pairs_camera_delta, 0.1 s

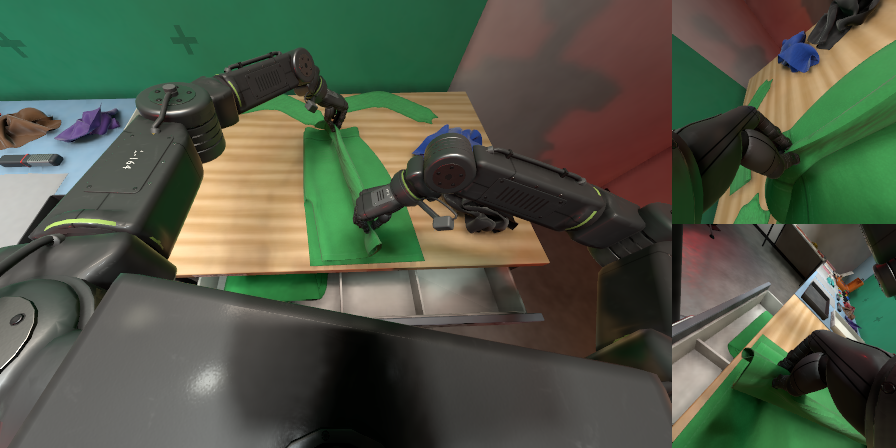R 70 8 480, 1 47 88, -100 4 -2, 0, tips 11 31 105, 18 43 106, 5 43 106, -10 37 102, -24 40 92. L 2 -292 675, 0 47 88, -93 33 -17, 0, tips 16 -28 104, 18 -40 105, 4 -37 105, -10 -38 103, -23 -40 92. Base. Head 10 62. Camera 687, 0 -47 -89

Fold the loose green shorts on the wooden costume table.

R: position x=-25 y=-6 z=-18 rotation rx=-0.1 ry=+0.5 rz=+0.9 thumb thumb_x=+8 thumb_y=+41 thumb_z=-26 index index_x=-3 index_y=-24 index_z=-13 middle middle_x=-1 middle_y=-12 middle_z=-7 ring ring_x=+1 ring_y=-4 ring_z=-2 little little_x=+0 little_y=+1 little_z=+0 | L: position x=-12 y=-5 z=-10 rotation rx=-0.1 ry=+0.5 rz=+0.9 thumb thumb_x=+2 thumb_y=-36 thumb_z=-20 index index_x=-4 index_y=+22 index_z=-13 middle middle_x=+1 middle_y=+11 middle_z=-7 ring ring_x=+0 ring_y=-1 ring_z=+0 little little_x=+0 little_y=-1 little_z=+0 | base forward=+0 left=+0 turn_left=+0.0 | head pan=+0.0 tilt=-0.1
